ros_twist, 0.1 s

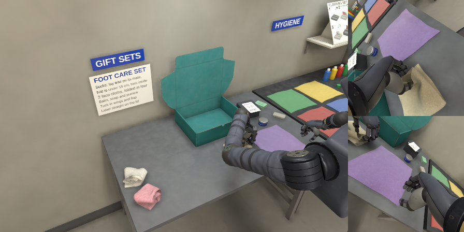R 420 -309 883, 5 6 -100, 99 10 6, 29, tips 15 25 124, 21 69 125, 4 69 125, -12 70 121, -28 71 109. L 562 -8 837, 0 25 -97, 1 97 25, 27, tips 15 -26 124, 21 -68 125, 4 -68 125, -13 -69 122, -28 -70 109. Base. Camera -255 775 1809, 75 -31 -58, -41 -91 -3

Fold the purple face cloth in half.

right_twist: {linear: {x: 0.000, y: 0.000, z: 0.000}, angular: {x: 0.00, y: 0.00, z: 0.00}}
right_gripper: {position: 0.029}
right_thumb: {thumb_x: 0.000, thumb_y: 0.000, thumb_z: 0.000}
right_index: {index_x: 0.000, index_y: 0.000, index_z: 0.000}
right_middle: {middle_x: 0.000, middle_y: 0.000, middle_z: 0.000}
right_ring: {ring_x: 0.000, ring_y: 0.000, ring_z: 0.000}
right_little: {little_x: 0.000, little_y: 0.000, little_z: 0.000}
left_twist: {linear: {x: -0.004, y: -0.024, z: -0.001}, angular: {x: -0.18, y: 0.03, z: 0.04}}
left_gripper: {position: 0.030}
left_thumb: {thumb_x: 0.000, thumb_y: 0.000, thumb_z: 0.000}
left_index: {index_x: 0.000, index_y: -0.011, index_z: 0.000}
left_middle: {middle_x: 0.000, middle_y: -0.012, middle_z: 0.000}
left_ring: {ring_x: 0.000, ring_y: -0.012, ring_z: 0.000}
left_little: {little_x: 0.000, little_y: -0.009, little_z: 0.000}
cmd_vel: {linear: {x: 0.000, y: 0.000}, angular: {z: 0.00}}
